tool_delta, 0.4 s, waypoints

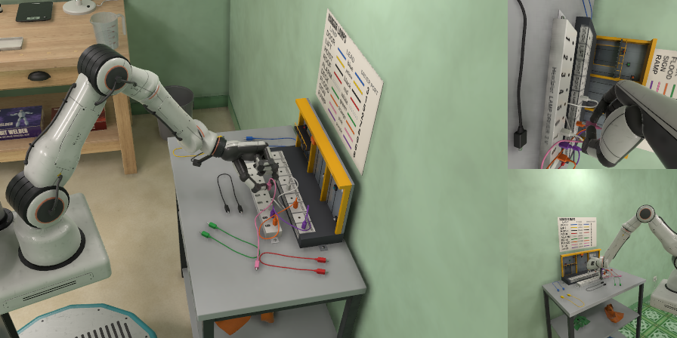R 102 1137 1237, 60 51 -62, 73 -4 68, 0, tips 25 51 154, 26 79 157, 9 64 89, -14 61 79, -31 59 72. Base. Camera 2033, 3 65 76, 100 -4 0

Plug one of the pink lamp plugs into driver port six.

R513499508t500509496i501492496m500500500r499500500l501500500 B500500500
